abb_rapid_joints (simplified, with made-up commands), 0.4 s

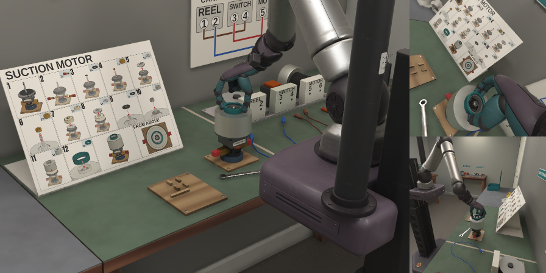R joints 10 46 -24 96 -100 -45 67, 569 -151 164, 0 0 -100, 90 43 0, 45, tips 14 15 124, 23 75 124, 5 76 124, -10 43 56, -22 42 51. Torso joints 788. Base. Camera -594 898 808, 70 -57 -43, -63 -78 2
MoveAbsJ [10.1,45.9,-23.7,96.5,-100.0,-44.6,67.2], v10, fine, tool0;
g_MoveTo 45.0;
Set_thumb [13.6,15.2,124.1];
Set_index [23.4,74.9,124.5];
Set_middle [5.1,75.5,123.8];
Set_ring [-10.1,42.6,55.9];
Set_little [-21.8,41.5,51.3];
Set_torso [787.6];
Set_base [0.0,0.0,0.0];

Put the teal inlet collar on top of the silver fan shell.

MoveAbsJ [9.9,45.9,-24.0,96.7,-100.8,-44.7,67.8], v10, fine, tool0;
g_MoveTo 30.2;
Set_thumb [18.1,58.7,109.4];
Set_index [21.1,54.1,119.3];
Set_middle [5.3,55.9,118.2];
Set_ring [-10.3,42.9,55.5];
Set_little [-21.3,41.5,51.3];
Set_torso [786.5];
Set_base [0.0,-0.1,0.0];
